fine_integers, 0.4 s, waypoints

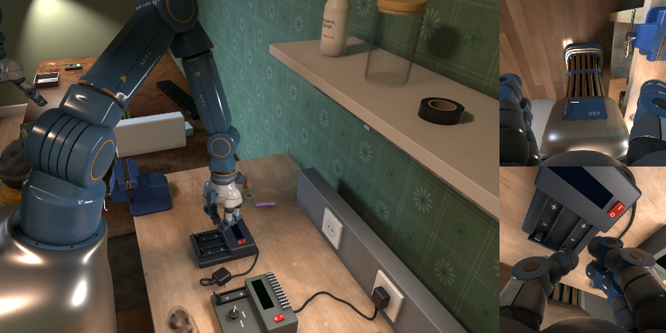R 130 -465 123, -10 9 -99, -85 -53 4, 7, tips 0 -16 116, 15 14 118, -15 14 118. L 448 -7 382, 0 0 -100, 0 -100 0, 115, tips 0 72 116, 15 -71 117, -15 -71 117. Camera -625 -254 787, 79 -30 -54, -35 -94 1
13003,-46450,12308,-27194,15056,2017,723,0,-1570,11588,1540,1408,11785,-1514,1417,11753,44770,-706,38191,31414,3,5,11460,0,7197,11558,1521,-7065,11729,-1519,-7065,11729

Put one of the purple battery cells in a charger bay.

25112,-49876,13741,-31611,13373,-2505,2308,0,-2366,11588,1540,2206,11785,-1514,2213,11753,44771,-701,38195,31413,3,9,11460,0,7197,11558,1521,-7065,11729,-1519,-7065,11729
